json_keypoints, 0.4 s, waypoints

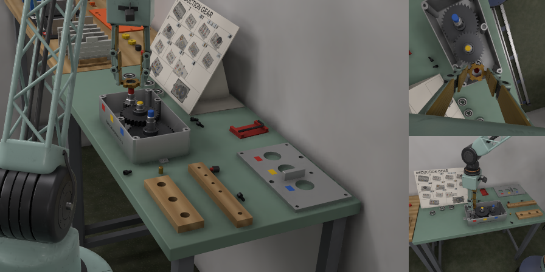R 644 -404 145, 0 0 -100, 49 87 0, 55. Base. Camera -1006 161 869, 80 -39 -46, -41 -91 5
{"arm": {"points": [644.2, -403.8, 264.7, 625.8, -436.6, 144.8, 662.1, -371.2, 144.7]}, "base": [0.0, 0.0, 0.000]}

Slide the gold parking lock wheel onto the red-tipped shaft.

{"arm": {"points": [644.5, -404.6, 261.4, 628.6, -433.4, 141.4, 660.4, -376.2, 141.3]}, "base": [0.1, -0.1, 0.000]}
